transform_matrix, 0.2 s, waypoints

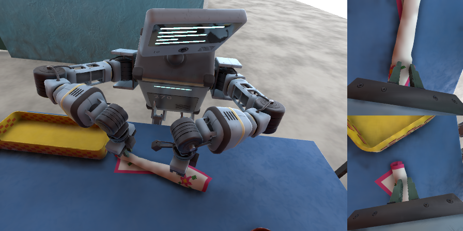R 465 -139 39, -19 7 -98, -94 27 21, 14. L 525 72 59, -16 4 -99, -95 28 16, 22. Base. Camera 886 40 608, -76 -3 -65, -9 99 6
right matrix: -0.281 -0.940 -0.195 0.465 -0.960 0.273 0.067 -0.139 -0.010 0.206 -0.979 0.039; gripper: 0.014
left matrix: -0.287 -0.945 -0.156 0.525 -0.958 0.285 0.036 0.072 0.011 0.160 -0.987 0.059; gripper: 0.022
base: 0.000 0.000 0.000

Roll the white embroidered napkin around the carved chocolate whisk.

right matrix: -0.298 -0.935 -0.194 0.477 -0.954 0.290 0.071 -0.143 -0.010 0.206 -0.979 0.034
left matrix: -0.303 -0.939 -0.160 0.545 -0.953 0.300 0.046 0.066 0.005 0.167 -0.986 0.052
